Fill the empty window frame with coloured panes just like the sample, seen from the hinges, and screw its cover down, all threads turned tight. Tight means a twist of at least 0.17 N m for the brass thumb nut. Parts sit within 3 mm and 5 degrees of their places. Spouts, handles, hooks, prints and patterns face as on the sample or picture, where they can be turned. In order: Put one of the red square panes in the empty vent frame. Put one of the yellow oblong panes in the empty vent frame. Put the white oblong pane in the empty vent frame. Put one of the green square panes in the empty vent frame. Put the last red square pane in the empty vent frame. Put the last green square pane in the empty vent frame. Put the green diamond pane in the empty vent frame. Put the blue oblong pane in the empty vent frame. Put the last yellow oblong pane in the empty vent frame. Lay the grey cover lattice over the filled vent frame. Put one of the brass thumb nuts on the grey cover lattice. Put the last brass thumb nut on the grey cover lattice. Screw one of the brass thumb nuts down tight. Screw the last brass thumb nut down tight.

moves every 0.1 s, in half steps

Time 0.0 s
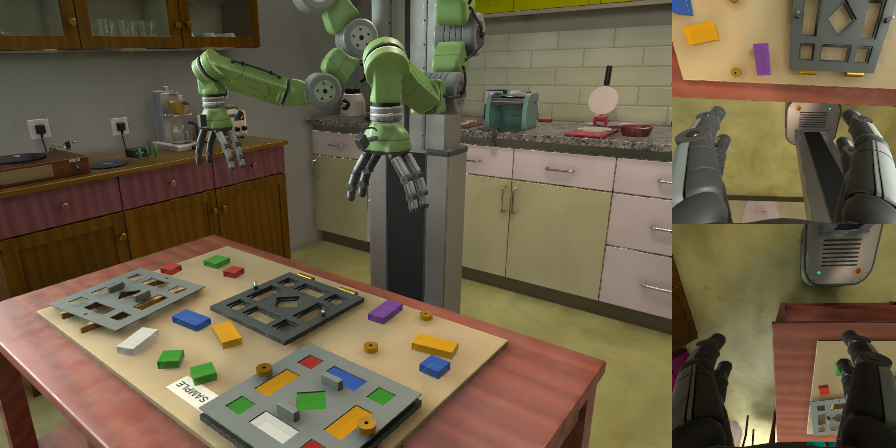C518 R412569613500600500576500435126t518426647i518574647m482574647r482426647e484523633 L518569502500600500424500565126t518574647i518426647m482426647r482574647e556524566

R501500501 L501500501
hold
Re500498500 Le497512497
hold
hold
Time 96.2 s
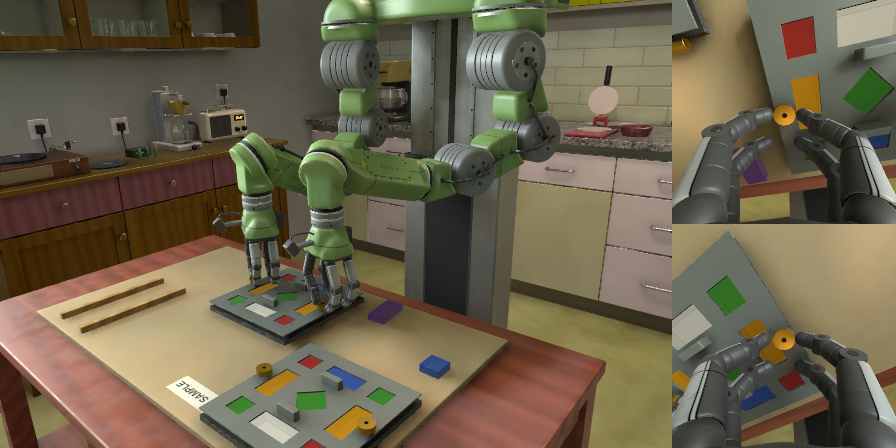C518 R454610507501600500469500595024t518480645i518519645m482518645r482481645e493571569 L490610476500600500442500581023t519520646i518481646m482482645r482518645e558557511

R501500501t500500501i500499500m500499500r500501500 Li500498501
Rt500497502i500504502m500507502r500494502 Li500497501
Rt500496501i500505502
hold
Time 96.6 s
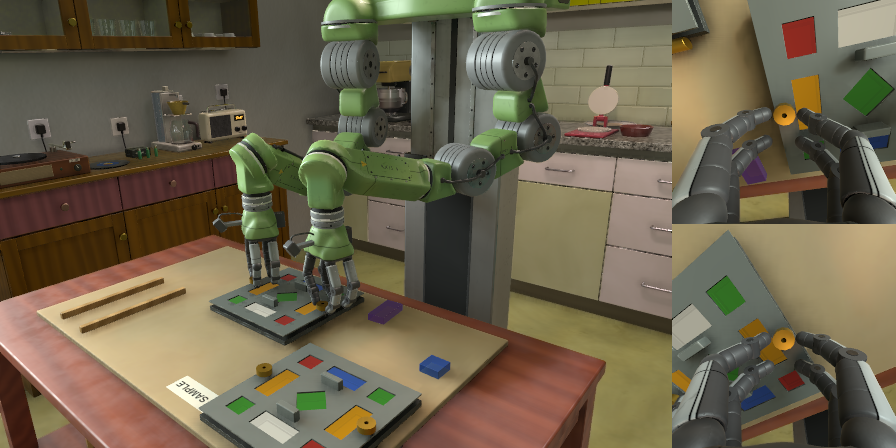C518 R454610507501600500469500595028t518478647i518522647m482521646r482479646e493571569 L490610476500600500442500581028t519522647i518478647m482478647r482522647e558557511

Rt500499500i500501500
R501498501
R501498501499502501500t500503500i500497500m500498500r500502500 L503498500500504500500t500497500i500503500m500503500r500497500
R503498497500522503500t500505500i500495500m500496500r500504500 L504498499500522500500t500495500i500506500m500506500r500495500
R504496493501548501500t500505500i500495500m500496500 L506498495499546501500t500494500r500495500
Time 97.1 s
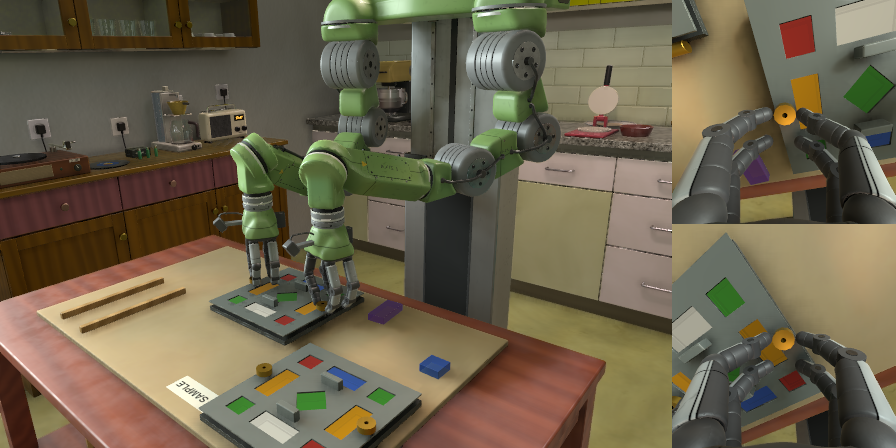C518 R454610506500600500475500597024t518480647i518520647m482520646r482480646e493571569 L490610476500600500447500585023t519520647i518480647m482481647r482520647e558557511

R503496489500578500500t500505500i500495500m500496500r500504500 L506498489499576501500t500499500i500505500m500505500r500495500
R500498486500600500500t500500499i500499500m500496501r500504501 L506500486500600500500t500494497i500509496m500508497r500492497
R498498486500610500500t500507498i500491497m500493498r500507498 L502500484501610499500t500487494i500518492m500516492r500484493
R495498486497612500500t500513494i500482492m500485493r500515493 L498498483500612500500t500482492i500524488m500521489r500479489
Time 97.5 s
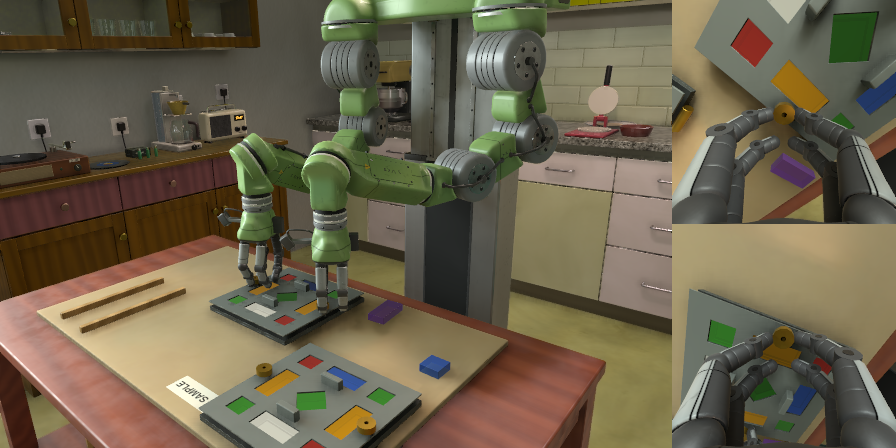C518 R454610503500600501541500591020t518482647i518518647m482515647r482485646e493566567 L491610472500600500511500599018t519517646i518483646m482491644r482510644e557560510

R490498487497612500500t500518492i500475488m500479489r500521489 L495498486500612500500t500484493m500515492r500485492
R489498491500612500500i500476489m500484492r500515492 L492498488500614500500t500483493i500524489m500512494r500488494
R486498494500612500500t500518493i500476489r500512495 L488498490500614500500i500525489
R484498498499610501500 L487496493499612501500
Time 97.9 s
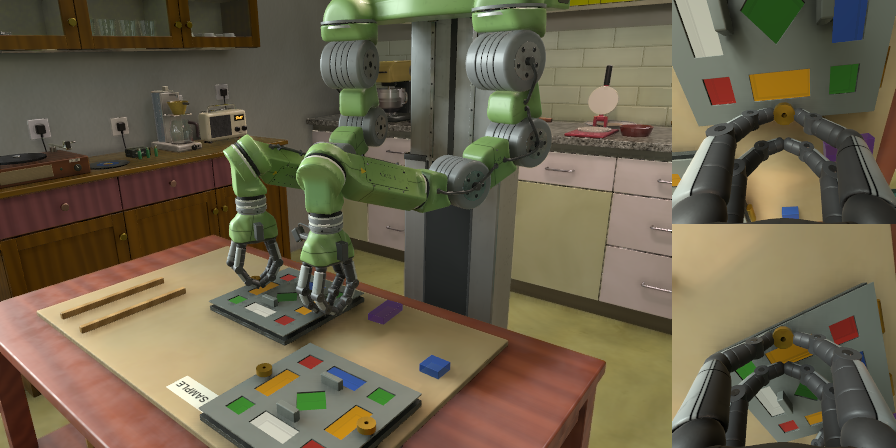C518 R451610501500600500595500531017t518483646i518516646m482506642r482494642e491561565 L489610469500600500581500558017t519516646i518483646m482495642r482506642e554563507

R484498501499610501500 L486496497499610501500
R486498505500612500500 L484498501500612500500
R486498508499612499500 L484498504500612500500
R488498511499612499500 L486498508500612500500
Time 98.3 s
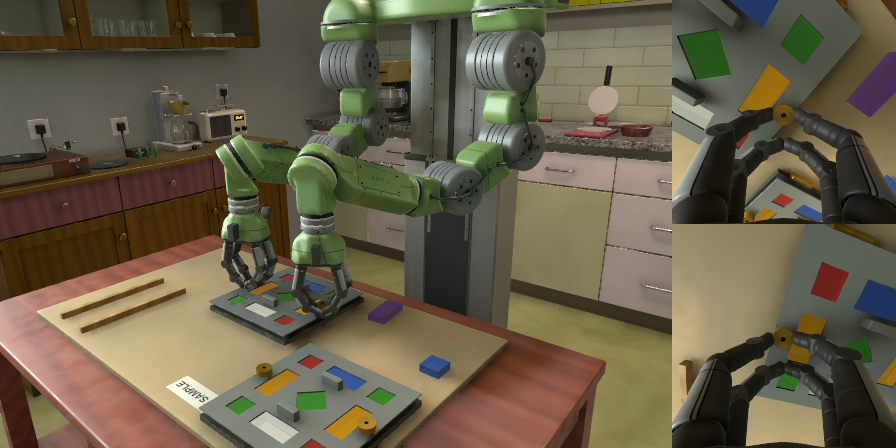C518 R447610501500600500587500451017t518483646i518516646m482506642r482495642e490557565 L485610468500600500598500480017t519516646i518483646m482495642r482506642e551565506

R491498514500612500500 L487498512500612500500
R494498517500612500500 L488498514500612500500
R498498518500612500500 L491498517500612500500
R501498518500612500500 L497498520500612500500
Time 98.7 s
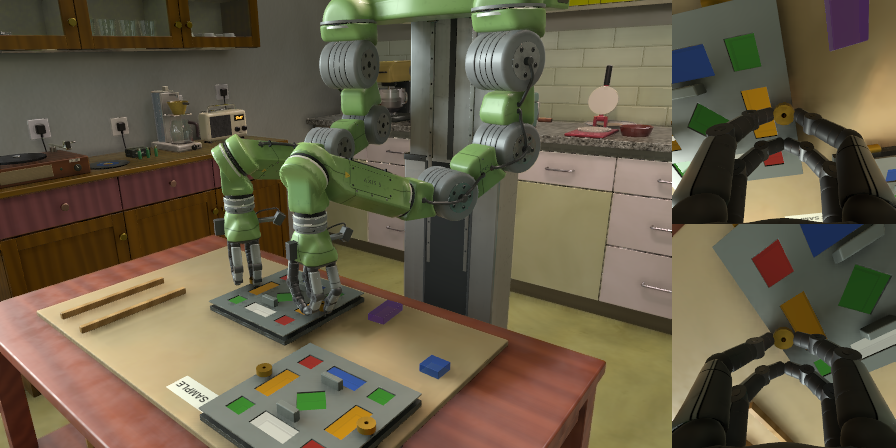C518 R445610504500600500523500403017t518484646i518516646m482506642r482495642e490553567 L482610470500600500552500414017t519516646i518483646m482495642r482506642e548568506

R504498519500610500500 L499498520499612499500
R508498517499612501500 L502498520499614499500
R512498516499612501500 L508498520500612500500e504506507
R514498515499608499500t500514495i500481493m500491496r500508496 L511498517500608500500t500487495i500519492m500509496r500491496
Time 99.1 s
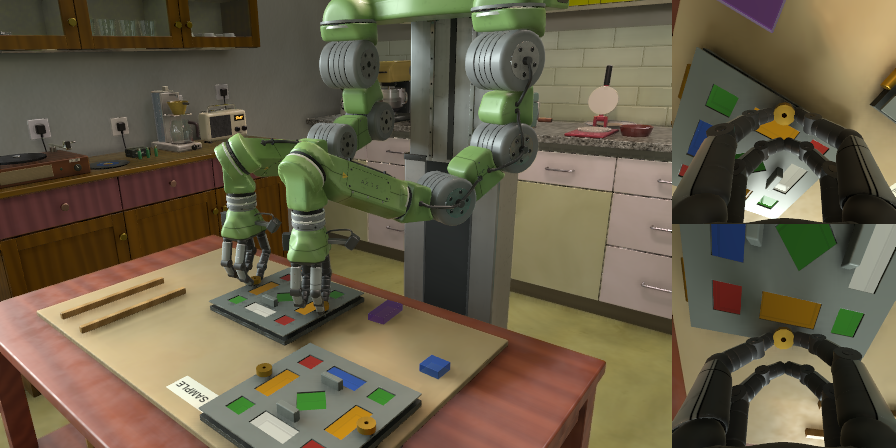C518 R446610508499600500444500417017t518484646i518517646m482506642r482495642e492551570 L481610474500600500472500404017t519516646i518484646m482495642r482506642e548570507

R512498510499588499500t500505499i500493498m500497499r500503499 L512500513500588500500t500495499i500506498m500503499r500497499
R511498506500560500500t500499500i500500499m500501500r500499500e500560500 L510498507500560500500t500500499i500499500m500499500r500501500e508490506
R506498500500512500500t500499500i500501500m500501500r500499500e496560493 L506498500499512499500t500501499i500498500m500499500r500501500
R497496497500464500500t500498500i500501500m500502500r500498500 L502498496499464499500t500501500i500498500m500498500r500502500
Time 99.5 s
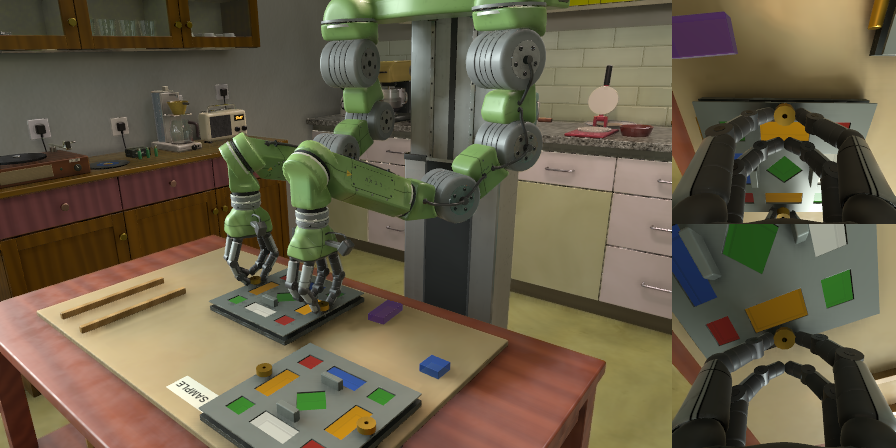C518 R447610509500600500415500448021t518482647i518519647m482508643r482493643e493558571 L483610476500600500435499424021t519519646i518482647m482493642r482508642e550569508

R492494491501424501500t500497500i500501500m500502500r500498500 L496496490500424500500t500501500i500498500m500498500r500502500
R492496488501400501500t500494500i500504500m500508501r500492501 L496496487501400501500t500505500i500495500m500492501r500507501
R493498487500392500500i500505500m500511503r500488503 L499496484501392501500t500506500i500496500m500489503r500511503
R496498484500390500500i500503500m500511503r500488503 L502498484500390500500t500503500m500488503r500511503
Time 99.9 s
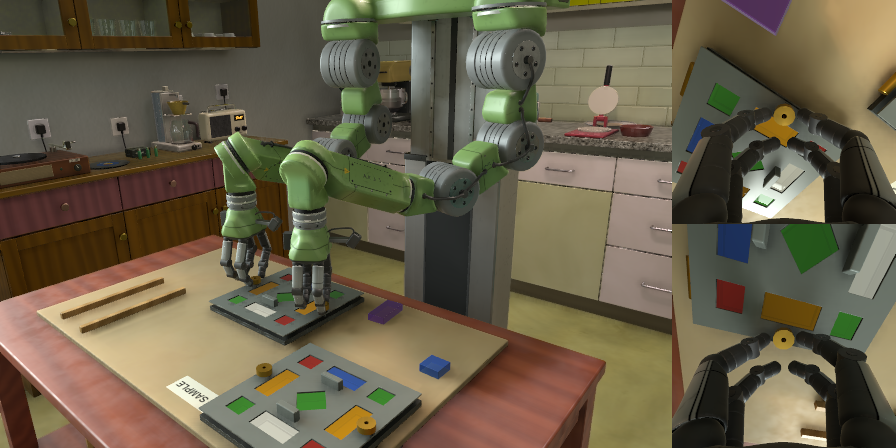C518 R445609507500600500465500406030t518477647i518522647m482514644r482486644e491560568 L482609473500600500495500400029t519523647i518478647m482487643r482514644e549565507

R499498484500388500500m500508503r500491503e489520483 L505498485500388500500m500491503r500508503
R503498483500388500500m500505501e491522481 L508498485500388500500i500499500m500494502r500505502
R508498485500388500500t501500500r500497501 L512498486500390500500r500503501
R510498485501388501500m500502500 L514498489500388500500r500502500
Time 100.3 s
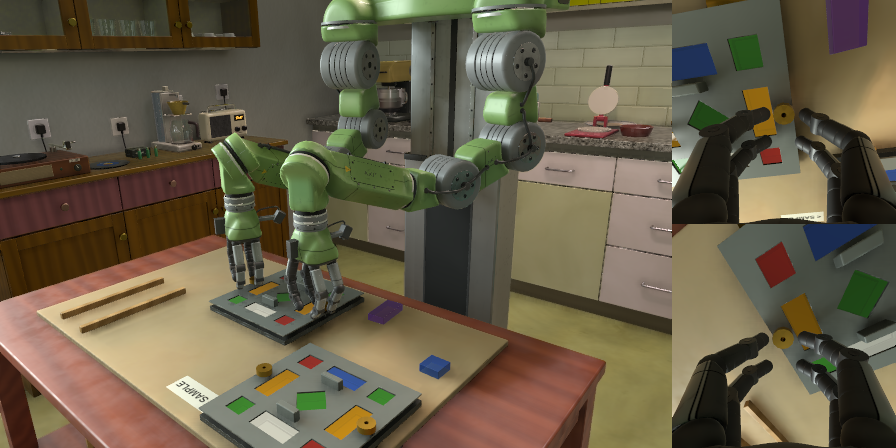C518 R446609503500600500546500411032t518476647i518524647m482522646r482478647e489564565 L483609470500600500570500429031t519524647i518476647m482478646r482522647e550561506

R513498488500390500500 L517500495500388500500m500499500
R514498492500390500500 L519498496499390501500
R517500495500388500500 L518498499499390501500
R520500498500388500500 L518498502501388501500
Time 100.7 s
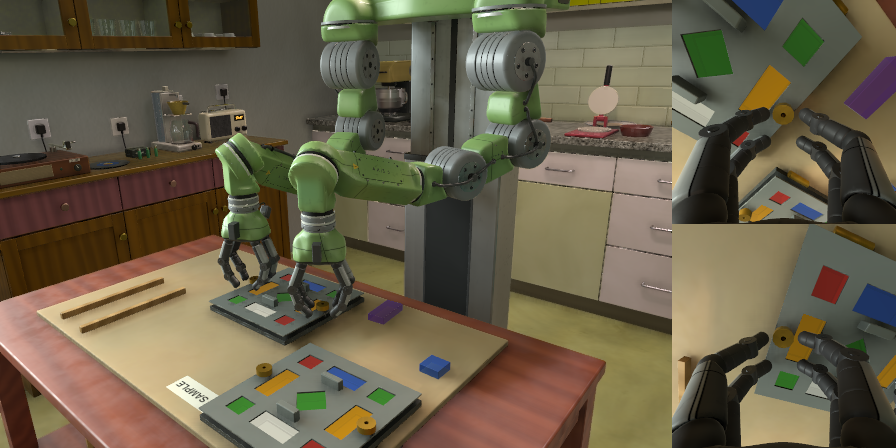C518 R448609501500600500596500474032t519476647i518524647m482523646r482477647e489567563 L486609469500600499600500504031t519524647i518476647m482477647r482523646e553557507

R520498501500388500500e501506499 L518498505501388501500e514492506
R518498505499390501500e510500507 L517500509500388500500e513496507
R517498509499390501500e510502510 L515500513500388500500e513496507
R517500512500388500500e508500512 L512498516500388500500e511500509
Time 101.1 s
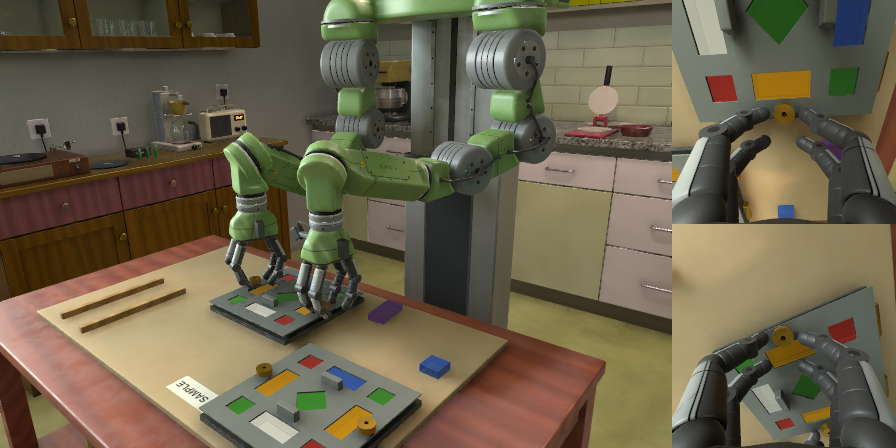C518 R452609501500600500585501553032t519476647i518524647m482523646r482477647e491568565 L490609470500600500565500576031t519524647i518476647m482477647r482523646e556556509

R512500513501388501500e508500512 L508500517500390500500e510506507
R509500516501388501500e508502512 L505500517500390500500e507506507
R507502516500388500500e504502507 L502502517500388500500e505506506
R505502517500392500500t500502500i500498500m500499501r500501500 L498500518500392500500t500498500i500502500m500501500r500499500e503502506
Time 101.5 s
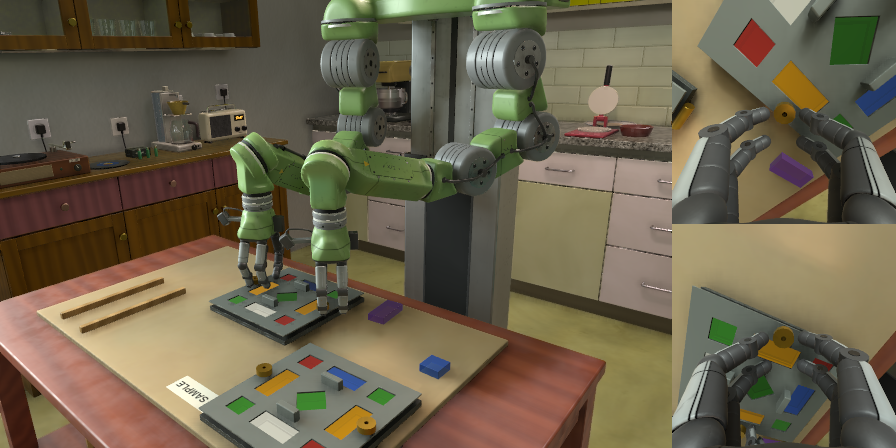C518 R454610504500600500518500598032t519476647i518524647m482523646r482477647e493569568 L491610473500600500488500599031t519524647i518476647m482477647r482523646e558557510

R501502516500410500500t500505498i500494498m500495499r500506498e503510506 L497502514500410500500t500495499i500507498m500506498r500494498e501496504
R498502513500436500500t500502500i500499500m500499500r500501500e500502503 L498502510500434500500t500499500i500501500m500501500r500499500e499500501
R498500507500466500500 L497500506501466501500
Li500498501
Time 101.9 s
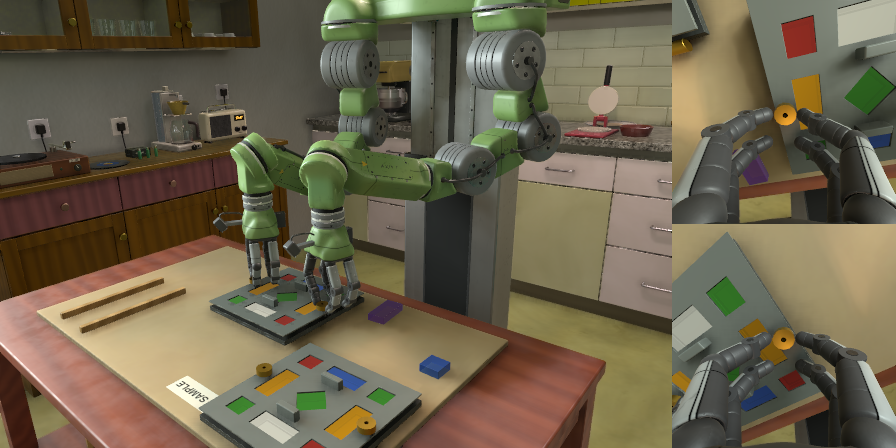C518 R454610507500600500469500595027t519479647i518521646m482521646r482479646e493570569 L490610476500600500442500582027t519522646i518479646m482479646r482521646e558557511

L501498501500498500500
hold
hold
hold
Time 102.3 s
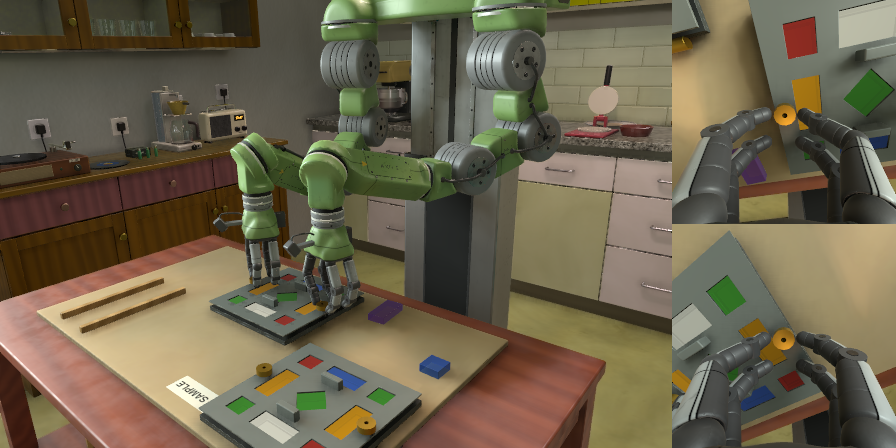C518 R454610507500600500469500595028t519478647i518522647m482522646r482478647e493570569 L490610476500600500441500581028t519522646i518478647m482478646r482522646e558556511

R503498497500522500500t500506500i500494500m500495500r500506500 L504500499500524500500t500495500i500506500m500505500r500495500
R504498493500550500500i500489500m500489500r500510500 L506500495500550500500t500489500i500511500m500511500r500490500
R503498489500580500500t500506500i500494500m500490500r500505500 L506498489499580501500t500492497i500512496m500512496r500489496
R500498486500600500500t500501499i500500499m500495500r500505500 L505498485499600501500t500482491i500528486m500526487r500474487
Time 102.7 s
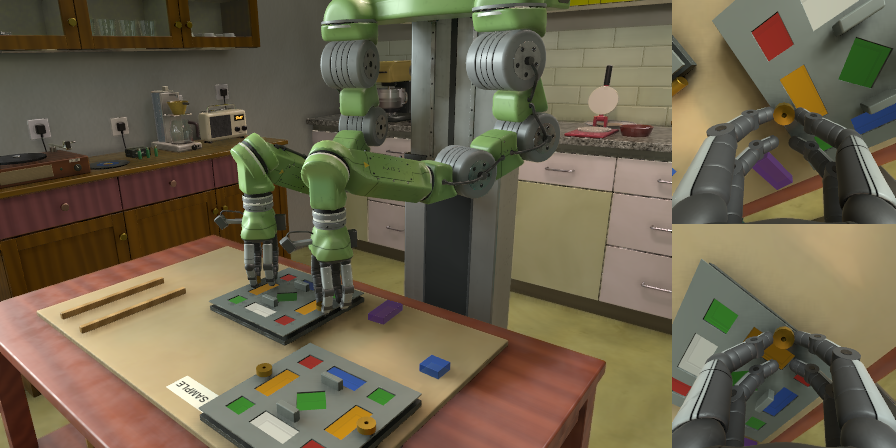C518 R454610505500600500512500599020t519482648i518518648m482513647r482485647e493568568 L491610474500600500482500598018t519517646i518483647m482489644r482511644e558558511

R496498484500610500500t500508497i500488496m500493497r500509497 L503500483500610500500t499472483i500542472m500535476r500464476
R493498484500614500500t500521490i500470485m500477487r500526486 L499498484500614500500t499470482i500543470m500531478r500469478
R492498488499614501500t500531483i500456472m500464475r500538474 L495496486499614499500t500468482i500544470m500530479r500469479
R489498491499612501500t500534480i500453467m500465474r500534474 L492496488499614499500
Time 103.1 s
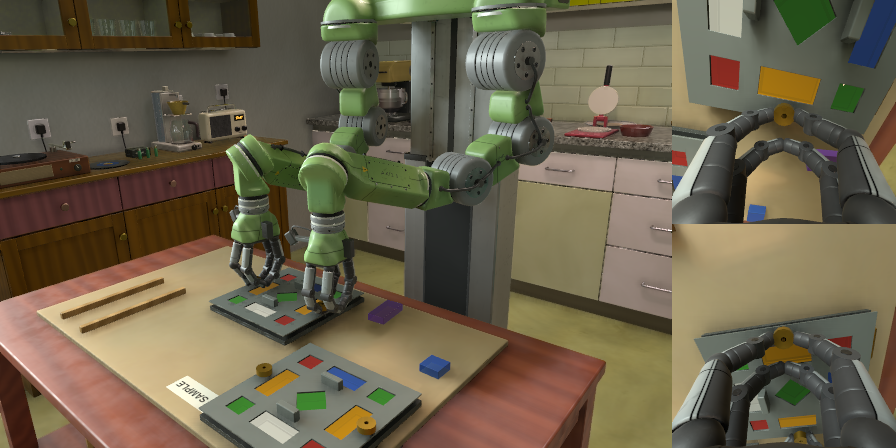C518 R452610501500600500582500558016t519484646i518516646m482505642r482496642e492563566 L490610470501600500561500580016t519515645i518484646m482495641r482505641e556561509

R486498494500612500500 L490496490500612500500
R484498498500612500500i500454468m500467476 L487496493501612501500
R486498502499612501500 L486496497500614500500
R486496505499610501500 L484496501500610500500
